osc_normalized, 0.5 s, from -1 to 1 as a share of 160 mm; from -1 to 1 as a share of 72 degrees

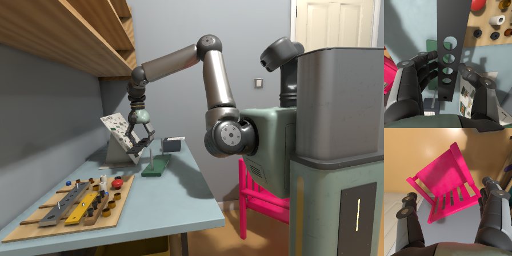R 486 -430 134, 0 0 -100, 0 100 0, 126, tips 0 -75 145, 23 74 147, 0 74 147, -23 74 147. L 375 496 157, 0 1 -100, 28 96 1, 40, tips 0 29 145, 23 -28 147, 0 -28 147, -23 -28 147. Base. Camera -491 492 338, 95 -26 -15, -27 -96 -6

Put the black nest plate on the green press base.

[-0.001, -0.004, -0.002, 0.000, 0.000, 0.000, -1.00, 0.000, 0.000, 0.000, 0.000, 0.000, 0.000, 0.000, 0.000, 0.000, 0.000, 0.000, 0.000, 0.225, -0.483, 0.000, 0.001, -0.002, -0.026, 0.61, 0.000, 0.000, 0.000, 0.000, 0.000, 0.000, 0.000, 0.000, 0.000, 0.000, 0.000, 0.000, 0.000, 0.000, 0.000]
